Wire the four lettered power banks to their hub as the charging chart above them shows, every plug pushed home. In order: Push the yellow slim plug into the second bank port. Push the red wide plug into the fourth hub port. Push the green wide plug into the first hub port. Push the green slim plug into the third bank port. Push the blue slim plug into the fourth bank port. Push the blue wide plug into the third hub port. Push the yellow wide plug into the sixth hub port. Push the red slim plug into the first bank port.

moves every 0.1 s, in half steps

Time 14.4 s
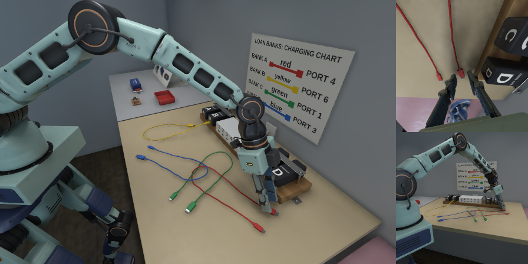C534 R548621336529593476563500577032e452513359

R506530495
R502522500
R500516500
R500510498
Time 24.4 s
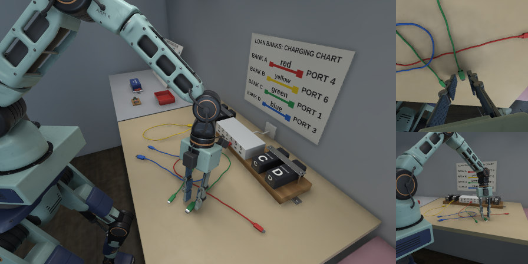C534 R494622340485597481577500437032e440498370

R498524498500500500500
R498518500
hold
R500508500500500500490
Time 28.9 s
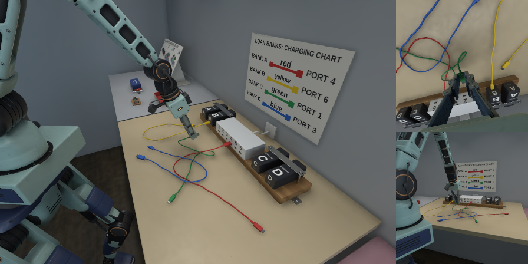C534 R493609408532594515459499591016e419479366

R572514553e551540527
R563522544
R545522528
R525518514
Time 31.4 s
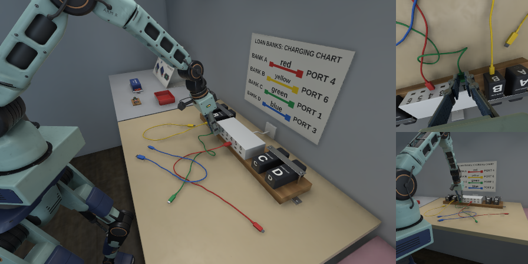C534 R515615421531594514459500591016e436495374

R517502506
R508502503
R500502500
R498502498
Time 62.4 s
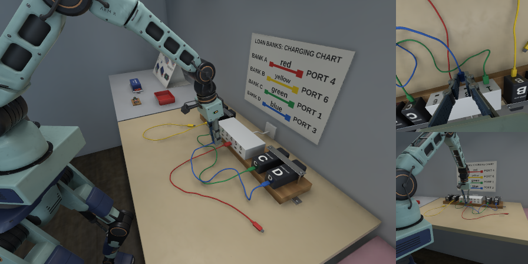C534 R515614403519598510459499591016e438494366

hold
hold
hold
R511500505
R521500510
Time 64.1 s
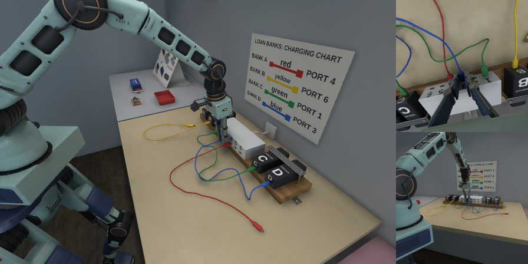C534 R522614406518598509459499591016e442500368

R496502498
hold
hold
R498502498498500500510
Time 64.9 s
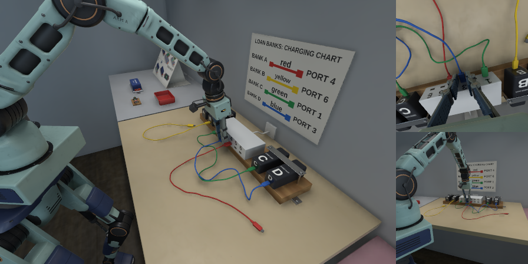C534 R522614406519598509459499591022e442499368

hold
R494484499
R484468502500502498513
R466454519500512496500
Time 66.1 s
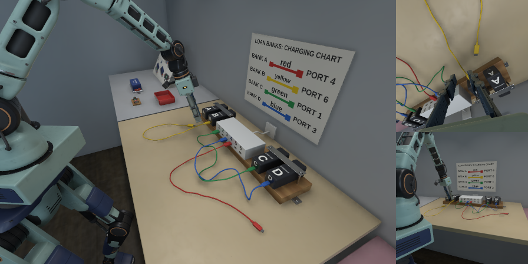C534 R495606438530595499498502600035e420488392

R447526578501526492500
R454534565501524492500
R465538550501520494500
R477530532502512496500
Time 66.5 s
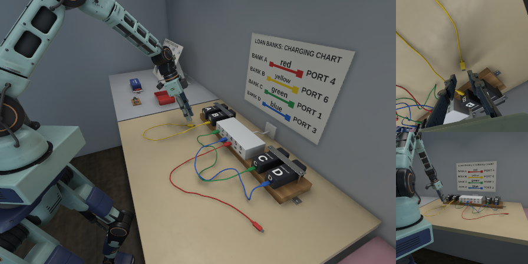C534 R486614451534594494515501599035e413493407

R488520517502506498500
hold
R498502500
hold
hold
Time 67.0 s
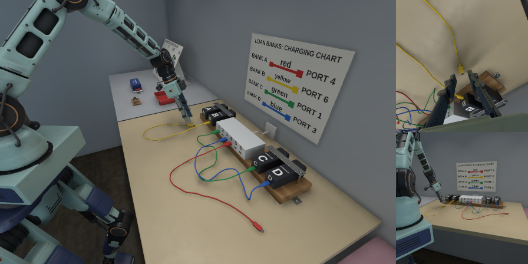C534 R485615452535594494516500599035e412495409

hold
R502522500500502500497
R504542500500506500500
R504544502
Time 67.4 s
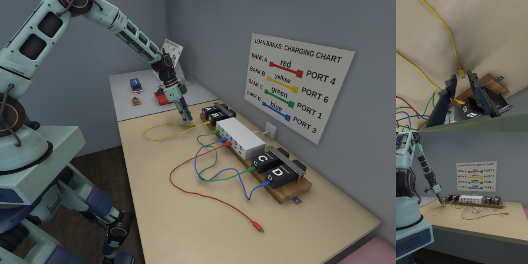C534 R486621453535594493519500598032e413498412

R504532500
R502522498
R502514500
hold
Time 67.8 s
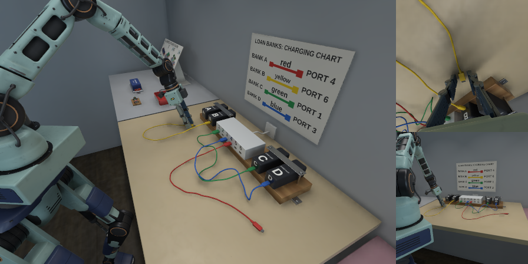C534 R486625452535593493519500598032e414501414

R500506500
R500506500500500500490
R500506500500500500490
R500506500500500500490
R500506500500500500474
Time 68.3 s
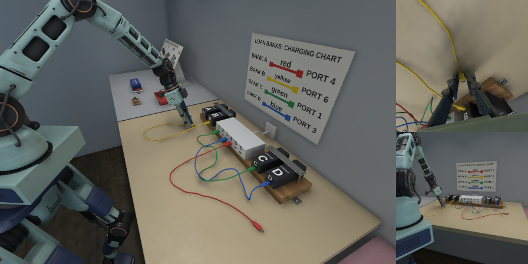C534 R486625452535593493519500598022e414501414

hold
hold
hold
hold
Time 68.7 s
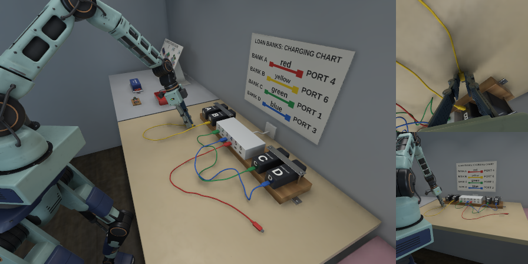C534 R486625452535593493519500598016e414501414

hold
hold
R502488496500498500500
R505470487500496500500
R513442469500490502500
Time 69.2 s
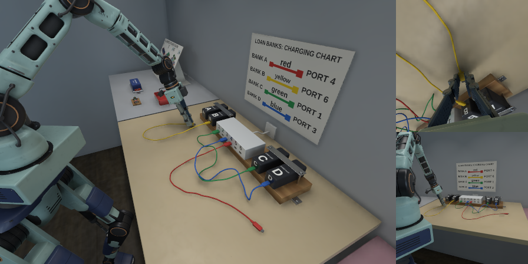C534 R487621450535593494517500599016e413498412

R519428452500484504500
R529440433500482504500
R534460420498480502500
R538480414500480502500
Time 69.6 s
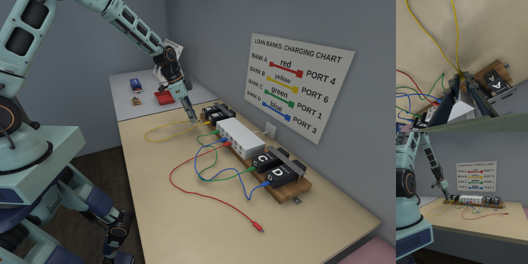C534 R493609435534594499502500600016e415488397

R541492409500480500500
R541498407500480500500
R541500407500480502500
R539498410500482502500
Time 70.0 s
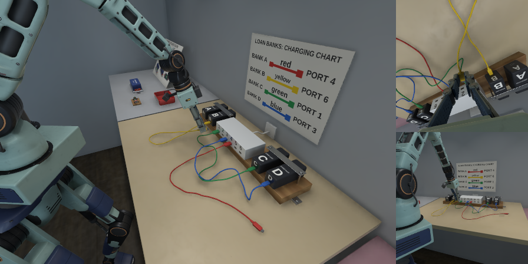C534 R502608415533594505487500599016e422484382

R539500410500482500500
R541500407500480500500
R541498407502480500500
R541500407502480498500
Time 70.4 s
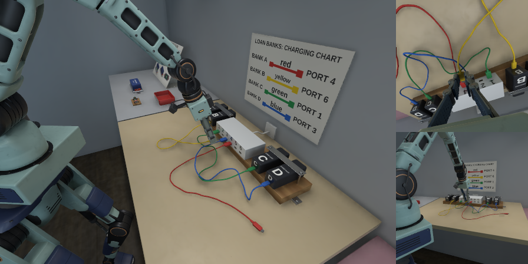C534 R511608395533594510473499596016e427484365

R541504411502480498500
R543512425502482498500
R543520444500486498500
R531522469500490498500
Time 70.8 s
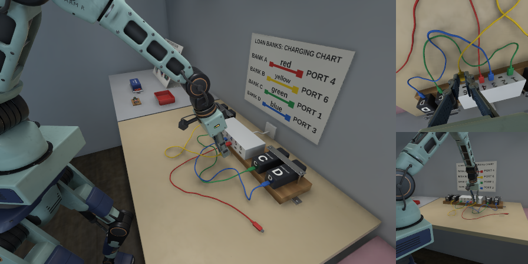C534 R520611380532594515461499592016e433489349

R519520490500494498500
R510512499
R506506503
hold
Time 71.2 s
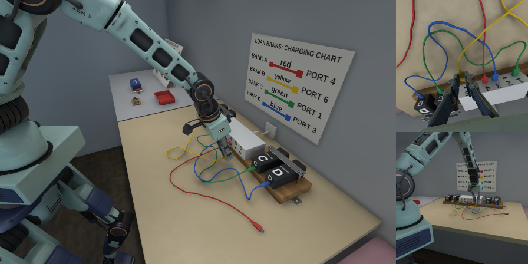C534 R523614380533593515459499591016e436492347

R502500502
hold
hold
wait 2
R517500506
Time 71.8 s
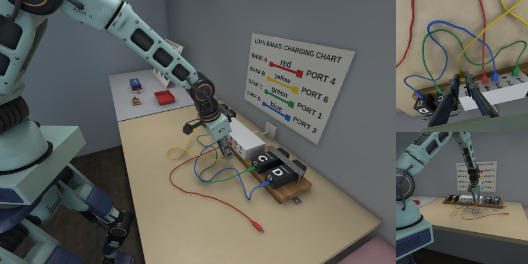C534 R523614380533593515459499591016e436492347

R533498513
R531500513
R521502510
R515502507
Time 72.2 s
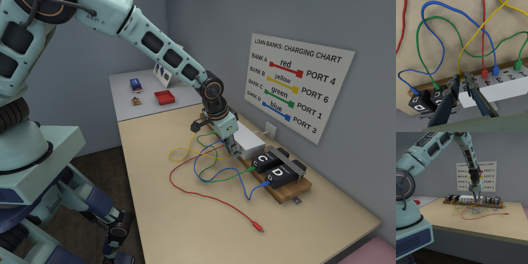C534 R529614383532593515459499591016e440496349

R511504505
R515502505
R519500508
R523500510
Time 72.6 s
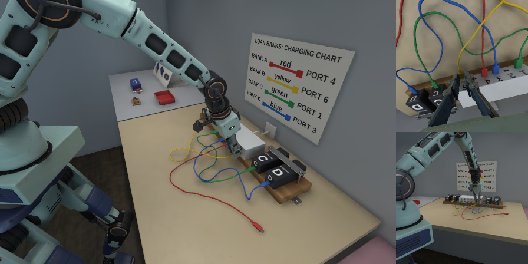C534 R530614384532594515459499591016e441498350

R527500509
hold
hold
R508500501
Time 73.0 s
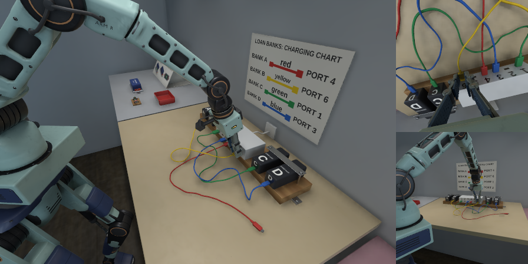C534 R532614384531594515459499591016e442499350

R498500498
R498500498
R498500498
hold
hold
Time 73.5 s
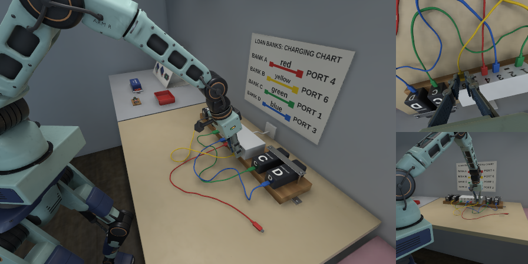C534 R531614384533593515459499591016e441498350

R498498498500500500510
R498498498500500500507
hold
R500500500
hold
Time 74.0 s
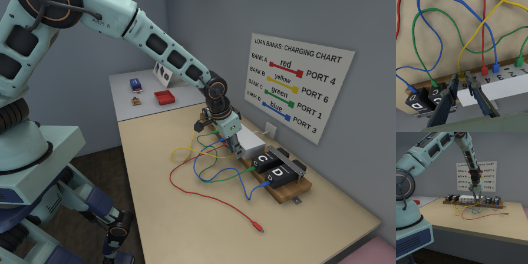C534 R531614384533593515459499591023e441497349

hold
hold
R493484495
R488466485500504502507
R488452461499526506500
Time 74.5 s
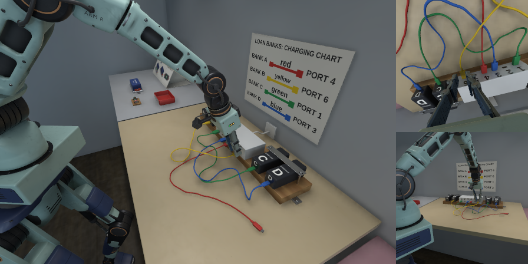C534 R529609381532594514463499593025e439495349

R491454435499548510500e473472511
R500470420499558508500e485484510
R509490407499560508500
R515504406497560506500
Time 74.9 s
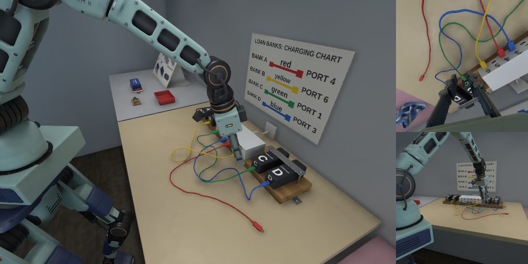C534 R530604363529596500505498600030e435491351

R515508404496560502500
R515508406496560500500
R515510406494558499500
R515518408493558495500
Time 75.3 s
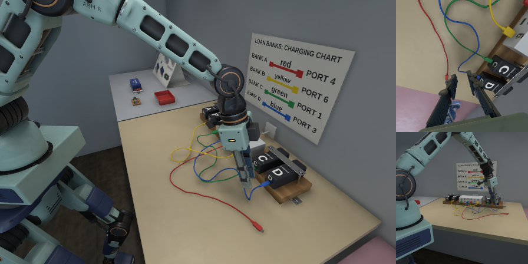C534 R534606342526595485548501588030e439495354

R511526410493558493500
R510534423493552493500
R508538443495542492500
R504532463495528492500
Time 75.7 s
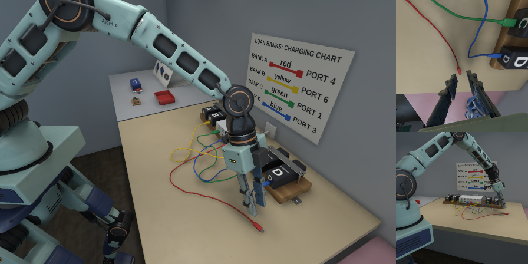C534 R536613327523594473576500565030e445502357

R502520480498514496500
R499510492498506498500
hold
hold
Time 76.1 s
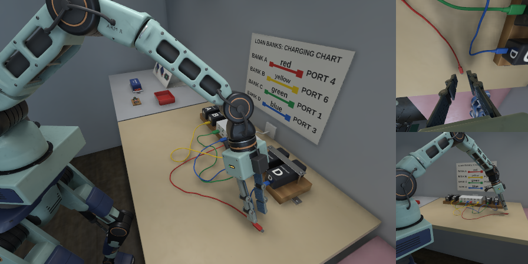C534 R536615325523593471579500561030e446504358

hold
hold
R502522496500500500497
R503542492
R503544492
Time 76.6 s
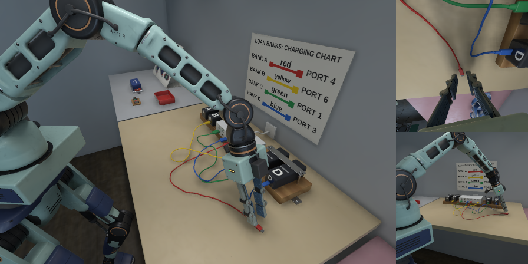C534 R536620325523593471579500561027e448507358

R502532496
R500522498
R500514500
hold
